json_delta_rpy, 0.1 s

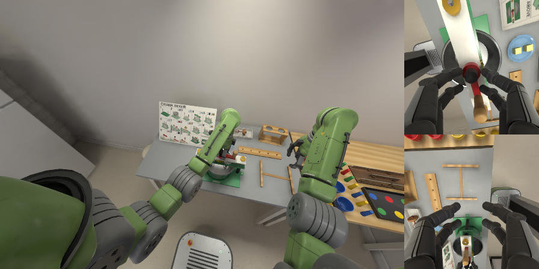R 514 -329 294, 0 0 -100, -100 0 0, 40, tips 19 -28 147, 18 28 147, -18 28 146, -18 -28 146. L 544 -5 209, 0 0 -100, 96 -27 0, 33, tips 18 25 147, 18 -24 146, -18 -24 146, -18 23 146. Base. Camera 111 15 840, 64 15 -75, 22 -98 0

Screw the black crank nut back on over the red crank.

{"right": {"grip": 0.32}, "left": {"position": {"x": 1.9, "y": -0.1, "z": 0.1}, "rotation": {"roll": 0.1, "pitch": -0.2, "yaw": 11.8}}}
